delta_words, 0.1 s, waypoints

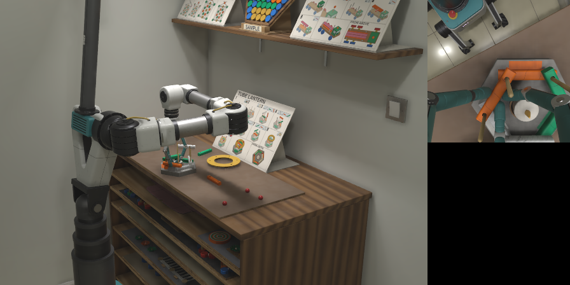R -171 806 2147, 1 100 0, 42 -1 91, 13, tips 0 -18 199, 9 7 198, -8 6 199. Base. Camera 863, 0 32 95, 100 0 0

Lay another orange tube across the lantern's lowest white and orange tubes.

R right 0 tipaway 0 close 13t500504499i499498499m502497499 B500500500
